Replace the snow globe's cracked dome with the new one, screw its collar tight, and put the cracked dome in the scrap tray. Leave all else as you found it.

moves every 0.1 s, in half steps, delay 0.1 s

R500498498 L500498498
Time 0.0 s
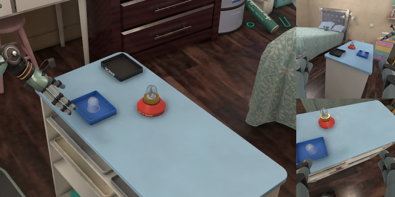C538 R436744566566573517533491406126t500425646i512574647m488574647e363692486 L352742730589507454455491411126t500575645i512426647m488426647e276703690

B501499505
B502495517
B504490535
R500500498 L500498498 B507486550
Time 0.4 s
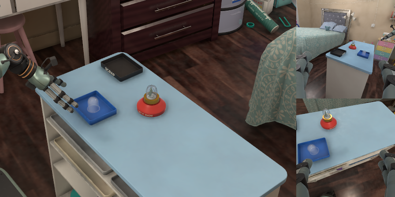C538 R437744570566573519536491407126t500425646i512574647m488574647e366692486 L349742731590507457458491410126t500575645i512426647m488426647e274703689

B509484562
B509482567
B509482569
B509482566
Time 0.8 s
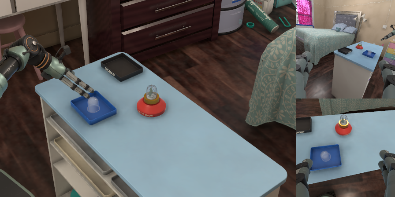C538 R446744592560573532555491417126t500425646i512574647m488574647e394692496 L326742732597507476477491403126t500575645i512426647m488426647e261703675

B508485557
B506489543
B504493528
hold
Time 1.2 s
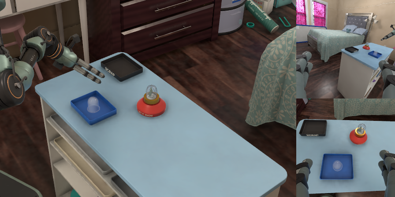C538 R449744607556573539565491424126t500425646i512574647m488574647e408692504 L312742730599507489490491401126t500575645i512426647m488426647e255703666

hold
hold
hold
hold
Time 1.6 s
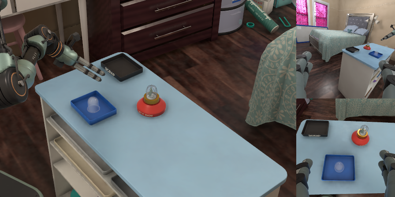C538 R449744608555573539565491425126t500425646i512574647m488574647e410692506 L311742730599507490490491401126t500575645i512426647m488426647e254703665

hold
hold
hold
R516504503498502500500t500501500i500499500m500499500
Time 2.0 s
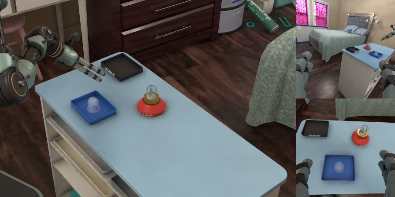C538 R449744608555573539565491425126t500425646i512574647m488574647e410692506 L311742730599507490490491401126t500575645i512426647m488426647e254703665

R539512507496506500500t500504501i500497501m500497501
R567520512494514502500t500503500i500497500m500497500
R589522512494520504500t500505502i500496501m500496501
R599520511494524506500t500514504i500489503m500489503
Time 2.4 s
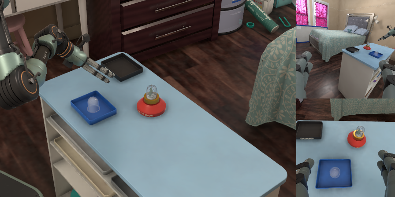C538 R461748610557576532559489420124t500429646i512570647m488570647e420695513 L311742730599507490490491401126t500575645i512426647m488426647e254703665

R605518509494530506500t500503499i500497499m500497499
R605516505497536510500t500504498
R600516503499542514500i500498498m500498498
R596518502501546520500t500502500i500501500m500501500
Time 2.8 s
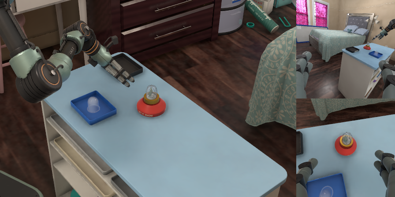C538 R484752611557581515537491408112t500436646i512565647m488565647e431698526 L311742730599507490490491401126t500575645i512426647m488426647e254703665

R586520502506548524500t500507502i500492502m500492502
R577520505506550528500t500504500i500494500m500494500
R561520506508550532500t500506499i500491499m500491499
R549520511508550536500t500506498i500492498m500492498
